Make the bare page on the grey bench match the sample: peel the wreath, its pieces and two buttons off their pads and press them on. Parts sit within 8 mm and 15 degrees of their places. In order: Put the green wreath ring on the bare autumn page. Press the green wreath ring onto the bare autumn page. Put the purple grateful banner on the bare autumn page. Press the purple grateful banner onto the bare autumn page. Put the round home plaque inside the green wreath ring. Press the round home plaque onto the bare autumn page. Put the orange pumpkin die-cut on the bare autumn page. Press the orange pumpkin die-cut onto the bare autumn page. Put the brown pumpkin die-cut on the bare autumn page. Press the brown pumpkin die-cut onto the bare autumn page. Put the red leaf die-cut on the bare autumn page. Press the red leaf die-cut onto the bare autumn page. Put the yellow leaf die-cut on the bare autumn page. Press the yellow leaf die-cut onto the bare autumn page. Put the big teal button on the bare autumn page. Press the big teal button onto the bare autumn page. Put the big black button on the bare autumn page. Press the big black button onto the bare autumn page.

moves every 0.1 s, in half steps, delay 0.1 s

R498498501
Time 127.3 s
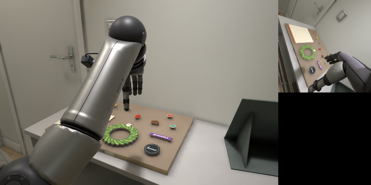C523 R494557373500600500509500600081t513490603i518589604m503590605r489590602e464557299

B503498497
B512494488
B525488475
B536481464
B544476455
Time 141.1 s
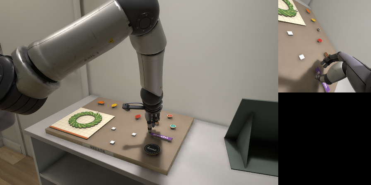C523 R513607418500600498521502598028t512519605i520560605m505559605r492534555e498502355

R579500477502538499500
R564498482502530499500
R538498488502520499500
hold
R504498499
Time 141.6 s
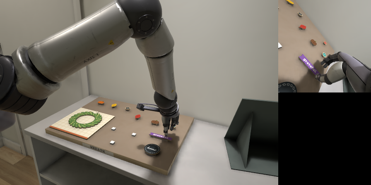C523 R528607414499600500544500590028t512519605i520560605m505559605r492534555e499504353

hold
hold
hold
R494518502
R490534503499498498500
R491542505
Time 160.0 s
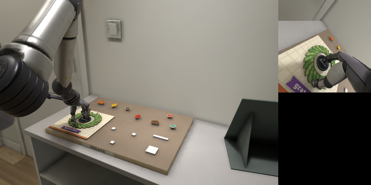C523 R437613443496600493544509589058t512504604i520575606m505574605r492534555e448499402

R500478500i499500500
R500466500
R500460500
R497472499i501500500m500499500
hold
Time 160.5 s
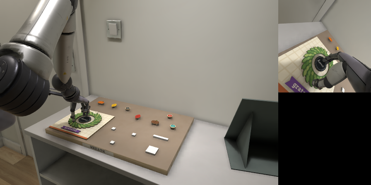C523 R437609443495599491544510589059t512504604i519575606m506576606r492534555e447495400

hold
R500498500
hold
hold
Ri499501500
Rt501497501i498505500m499490497
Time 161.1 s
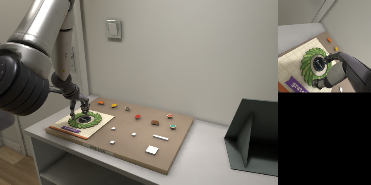C523 R437607442495599491544510589058t512504604i520574606m506575606r492534555e446493398

Rt501492501i496510500m498471483
Rt501488499i495512498m499465468
Rt500489499i494509498m501473464
hold
hold
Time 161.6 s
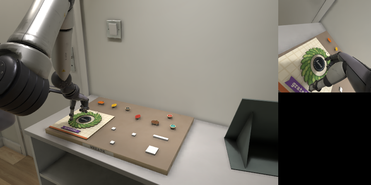C523 R437607442495599491544510589058t513491604i514586605m505538572r492534555e446493398

Rm500499495
Rm500500496
R502500506501494497500t500509500i500492501
R503500518501484497500t500513496i500488496
R508502531503472495500t500515490i500489494
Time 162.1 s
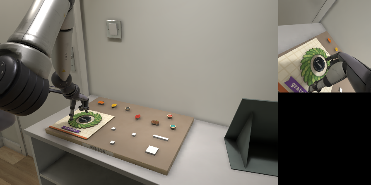C523 R437607443496600491542510590054t513494604i512584605m505536563r492534555e446493398

R509502541505462494500t500513487i500488486
R511502547506458494500t500507496i500496499
R512502551506456494500t500508500i501490498m500500498r500500498
R512502551506454494500t500501497i500498496m499500500r499500500
R512502551505454494500t500504498i501494496m500500499r500500499
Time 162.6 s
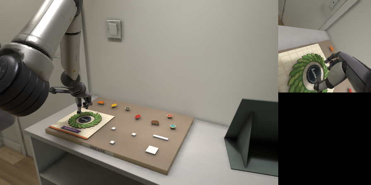C523 R439608453502600494515505599029t513511595i513568598m505537562r492534555e450496400

R514504550505454494500t500510498i501491497m500500498r500500498
R514502550506454494500t500499498i500502498m500500501r500500501
R514502550506454494500
R514502550506454494500m500500502r500500502
R512502551506454494500
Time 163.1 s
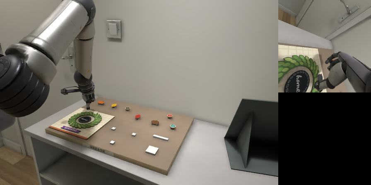C523 R443608464508600500481502598027t513512591i513567592m505536562r491534555e458502402

R512502551506454494500
R512502551506454494500
R512502551506454494500
R514502550506454494500
R514502550506454494500
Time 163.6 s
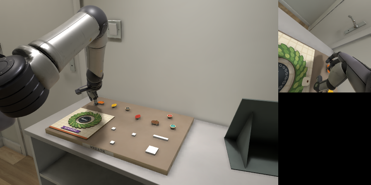C523 R446609475511599508448499586029t513511591i513568591m505536562r492534555e466511403

R514502550506454494500
R514502550506454494500
R514504550506454494500
R514504550506454494500e489570518
R512502546506458494500
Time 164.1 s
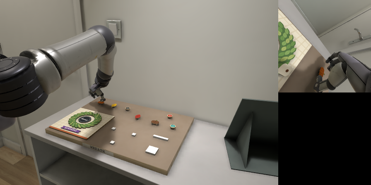C523 R449610487512598516422499563029t513511591i513568591m505536562r492534555e471524406

R509500541505462494500
R505500530503472497500
hold
R499498504502494499500
hold
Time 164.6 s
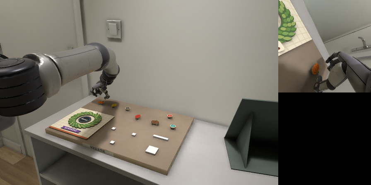C523 R451611494510597521410500544029t513511591i513568591m505536562r492534555e465537409

hold
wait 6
R497516499
R496534499
R496544499
R496538501t500503500i500496500
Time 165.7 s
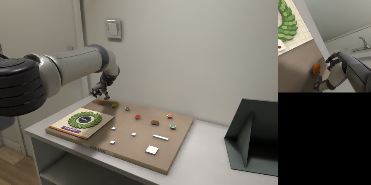C523 R451613494510597521410500544029t513511591i513568591m505536562r492534555e465540410

R498526501t500505500i500495500
hold
R499504498t501504500i501495500
Ri501495500
Ri501495500
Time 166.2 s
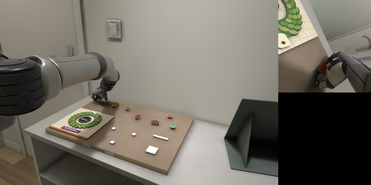C523 R451619494510597521410500544022t513515591i513563591m505536562r492534555e463545410

R497500499t500498500i501495500
Ri500499500
Rt500502499i500497499m500500498r500500498
R499492498m500500497
R499482498t500504499i500496498r500500497
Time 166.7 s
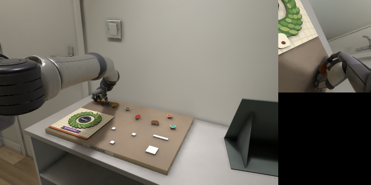C523 R450619494510597521410500544021t514515591i514559592m505537562r492534555e463545410

R495468489t500504499i501495498m500500497
R486456469m500500497r500500498
R475458439i501495499r500500498
R460472406m500500497r500500498
R450486381r500500498
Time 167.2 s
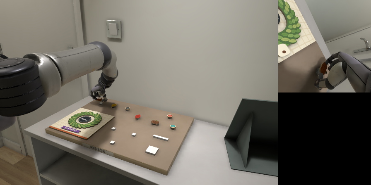C523 R449613490511597521410500544018t514517590i514559591m505537557r492534552e468534408

R442496369500500500500
R441498365m500501498r500501498
R441498365
R445502371
R448506380
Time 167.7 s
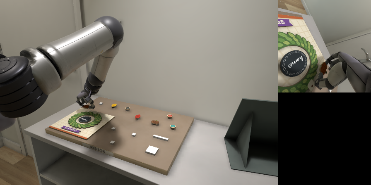C523 R438611464511597522410500544018t514518591i514559592m505537554r492535549e478517398

R455510397
R464514419
R474512445
R487508471
hold
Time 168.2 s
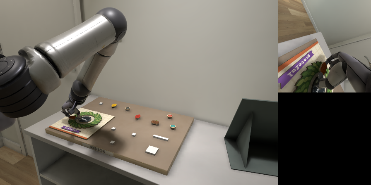C523 R429613443511597522410500544018t514518591i514559592m505538554r492535549e481512395

hold
R497500499
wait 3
R498500501
hold
hold
R498510501
R500518500t500501500i501496499r500501500
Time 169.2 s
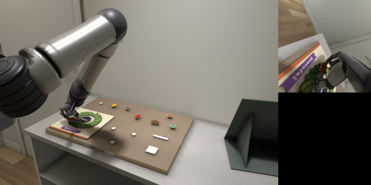C523 R428614442511597522410500544018t514518591i514559592m505538554r492535549e481513395

R501518502i500498500r500501500
R501512502t500499500i500501500r500499500
R500504500500500500500t500498500i500502500r500499500
Rt499496500i499503500
hold
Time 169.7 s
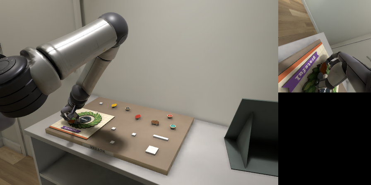C523 R429617442511597522410500544020t514517591i514561592m505538554r492535549e481515396

Ri500502500
R498500501t500498500i500502500
hold
R498496501
R497486499t500499500
R508482493496502495500t500500499m500500501r500500501
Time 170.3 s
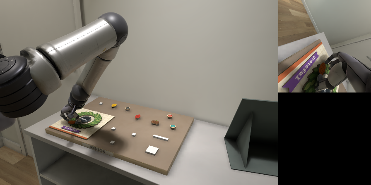C523 R429617442511597521410500544025t513513591i514564592m505538554r492535549e481515396

R526482483493504485500t500501500m500499504r500500504
R534492481491504484500t500502500m500500505r500499505
R525502486494504487500m500500505r500499505
R513510494m500500505
R501514497r500500502
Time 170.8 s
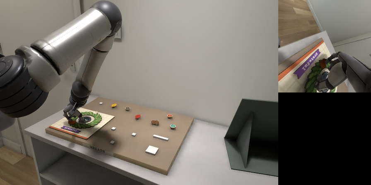C523 R434615439519597517412509546024t513514591i514564592m505537559r492533554e477508395

R499512498
hold
Ri500501501
hold
hold
R499490498i499501502
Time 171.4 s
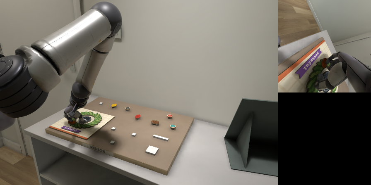C523 R434616439519597517412509546023t513515591i514564590m505537562r492534555e477509396

R504474499t500496500i499506502
R528464502498498501500t499495500i499507502
R559462502497500503500i499504500
R594474504497500505500t500498500i500501499
R618486507495500506500i500499499
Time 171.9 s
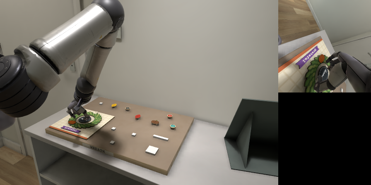C523 R440610439518597516412509546030t513510591i513570592m505537562r492534555e479505391

R630498507495498506500
R635502508494498506500e560534445
R635502508496500508500e550536453
R635502508496500508500e542538460
R633502509496500508500e536542468
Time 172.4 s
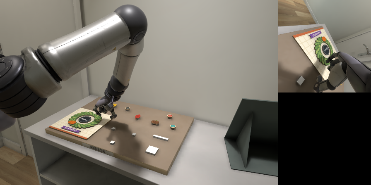C523 R468610441512598513411505545030t513510591i513569591m505537562r492534555e494511379

R635502508495500506500e531548478
R635502508494500506500e522550491
R635502508494498506500
R633500509495498506500
R628500508495500506500
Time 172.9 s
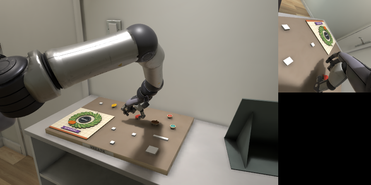C523 R498611443507599509410502544030t513510591i513569591m505537562r492534555e500521374

R611500507497500505500
R590500505497500503500
R554500504499500503500
R525498500
hold
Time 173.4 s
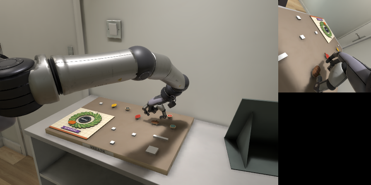C523 R518611444503600507410499544030t513510591i513569591m505537562r492534555e499535380

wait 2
R498498501
hold
R496508501
R496524499499500498500
R496536499
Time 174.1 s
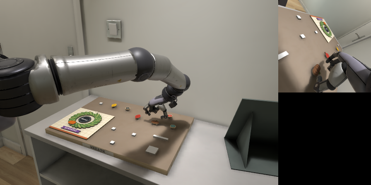C523 R518611444503600507410499544030t513510591i513569591m505537562r492534555e499536381

R496538499
R496530499t501505500i501495500
R497518499
R497510499t500505500
Rt500503500i500495500
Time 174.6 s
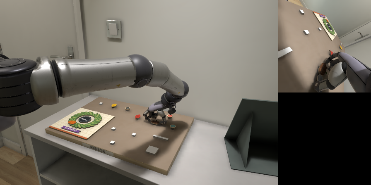C523 R518618444503600507410500544025t514513591i513566591m505537562r492534555e497541383

Rt500502500i500495500
Rt500502500i500495500
Rt500497500i501495500
Rt500498500i500499500
Rt500502499i500498499m500500499r500500499
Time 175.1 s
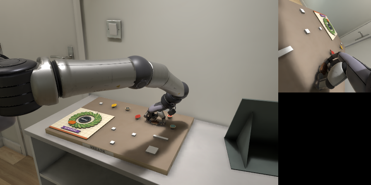C523 R518619444504600507410500544020t513516591i514560592m505537562r492534555e497542383

Rt500504499i500497499m500500497r500500497
R499496498t500505499i500496499
Ri501495499m500500497
Rm500500497r500500498
Rr500500498
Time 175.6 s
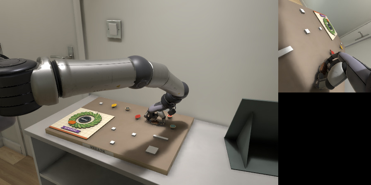C523 R518619444504600507410500544019t513517590i514559591m505537559r492534552e497542383

Rt500503499m500500497r500500498
hold
Rm500500498r500501498
R497496499
R497486499
R496476499
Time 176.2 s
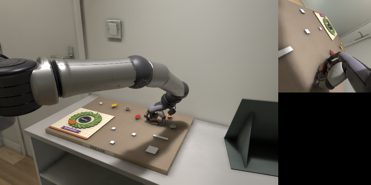C523 R518619444504600507410500544018t514518591i514559592m505537555r492535549e497541383

R480462498
R456456495
R421464489
R389478487
R369490484
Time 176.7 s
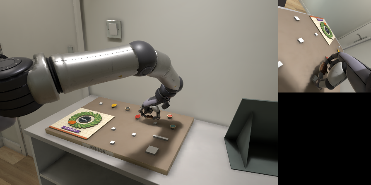C523 R510612443504600507410500544018t514518591i514559592m505537555r492535549e500531378

R363496484
R361498483500500500500
R361498483
R361498483
R362498482
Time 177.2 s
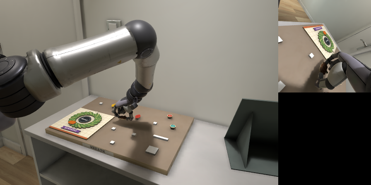C523 R481611440504600507410501544018t514518591i514559592m505537555r492535549e499519374

R362500482
R365500484
R372504486
R385506488
R407510489
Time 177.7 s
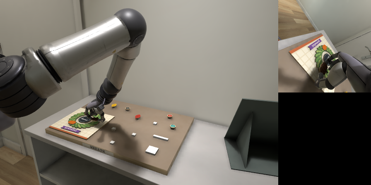C523 R452612437504600507410501544018t514518591i514559592m505537555r492535549e493513381

R430514491
R456510495
R478506496
hold
hold
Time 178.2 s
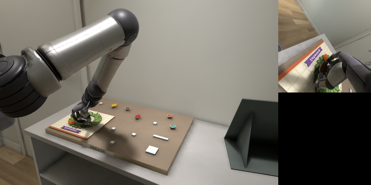C523 R441614436504600507410501544018t514518591i514559592m505537555r492535549e489513387

hold
hold
hold
R498500501502500499500
R499500503
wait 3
R497508499498500501500
R497516497t500502500i500496499r500501499
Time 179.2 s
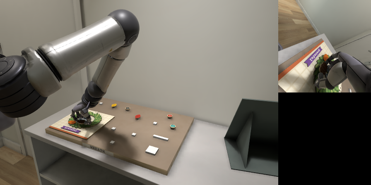C523 R441614436504600508410500544018t514518591i514559592m505537555r492535549e489513387

R497516497t500501500i500499500r500501500
R497510499t500499500i500501500r500499500
R497504499t500498500i500502500r500499501
Rt499496500i500503500
Ri500503500
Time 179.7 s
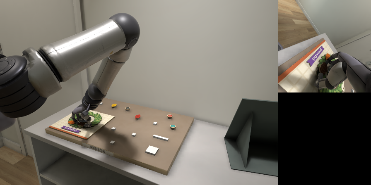C523 R441617436504600507410500544020t514517591i514561592m505537555r492534549e489516388

hold
Ri500502500
Rt501500499i500502500
R498496501
R498486501
R509480495498500494500t500501500i500502500m500500501
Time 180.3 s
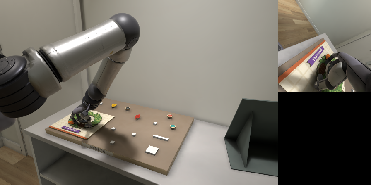C523 R440617436504600507410500544024t514514590i514564592m505537555r492534549e489516388

R528480483493500485500i499500500m500500504r500500503
R535490478490502482500m500500505r500499505
R525502486m500500505
R510510493m500500504r500500504
R502514499499500498500
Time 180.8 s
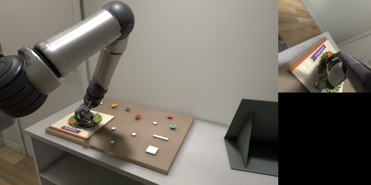C523 R446615433512599503411509544024t513514590i513564592m505537560r492533554e486509387

R500512500
Rm500500501
R499506498
hold
hold
R499488498
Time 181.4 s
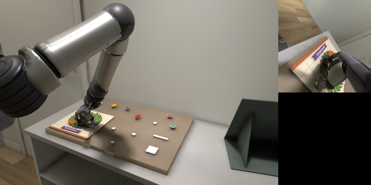C523 R446616433512599503411509544023t513515590i514564590m505537562r492534555e486510388

R504474501
R524462511i500500501
R551462524499500503500e511484476
R581474538499500504500i500499500e524506476
R603488547498500507500e531528480
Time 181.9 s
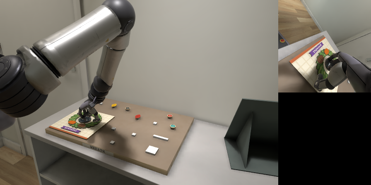C523 R451610435511599502411509544023t513515590i513564592m505537562r492534555e486506385

R615498552499500509500e534544487
R620502555499500509500e530554497
R620502555498500507500
R619504553498500507500
R617502553498500507500
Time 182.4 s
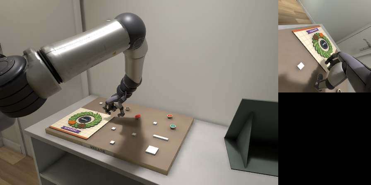C523 R476610447505600501410504544023t513515590i513564592m505537562r492534555e493515383

R614502550500500506500
R598502545499500504500
R578500534501500504500
R546500521501500502500
hold
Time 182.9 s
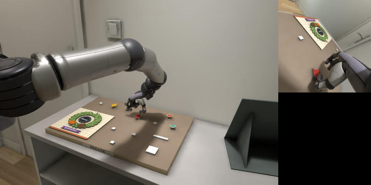C523 R498611456500600500410500544023t513515590i513564592m505537562r492534555e492531389

hold
hold
hold
R496514499
R493532498
R493540498
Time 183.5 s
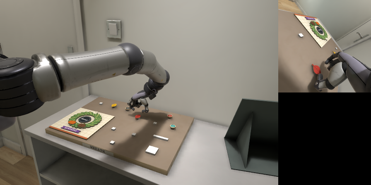C523 R499611457500600500410500544023t513515590i513564592m505537562r492534555e491535391

R495536497t500504500i500496500
R496524499i501495500
R497514499i501495500
Rt501503500i501495500
R497500499499500498500i501495500
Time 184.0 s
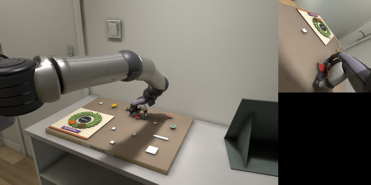C523 R499618457500600500410500544017t514518590i514559592m505537562r492534555e490540392

Rt500503500i500495500
Rt500503500i500495500
Rt500503500i500500499
Rt500500499i500498498
Rt500503499i501496498m500500497r500500498
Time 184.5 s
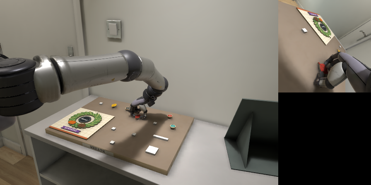C523 R499619456501600500410501544012t514521591i515555592m505537562r492534555e490540392

hold
Ri501495499r500500497
Rt500503499m500500497
R497498499r500500498
Rm500500497r500500498
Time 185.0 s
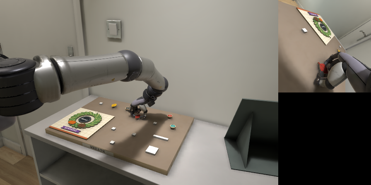C523 R499619456500600500410501544011t514522591i515554592m505537558r492534552e490540392

hold
Rm500500497r500500498
hold
R497492499
R497484499m500501499r500501498
R489470499
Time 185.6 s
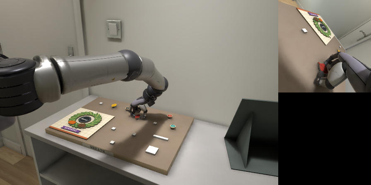C523 R499618456500600500410500544011t514522591i515554592m505537554r492534550e490539392

R477456499
R449456497
R415470495
R387486495
R373494496
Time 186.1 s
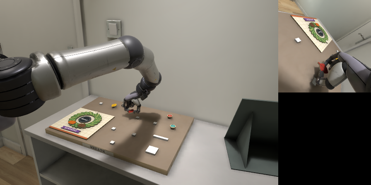C523 R489611456501600500410501544011t514522591i515554592m505538554r492535548e492530390

R370496494501500502500
R370498494
R370498494
R369498495
R369498495
